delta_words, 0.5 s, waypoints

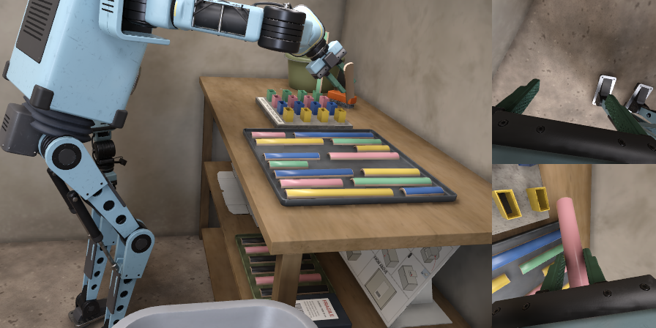R 322 306 1371, 73 69 -3, 66 -69 28, 31. L -499 908 1694, 1 100 0, 61 0 -80, 110. Base. Camera 1287, 3 39 92, 100 -7 0

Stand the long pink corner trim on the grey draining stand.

R left 14 up 31 away 136 tipnear 33 ccw 35 tipright 7 close 30 L right 0 B500500500
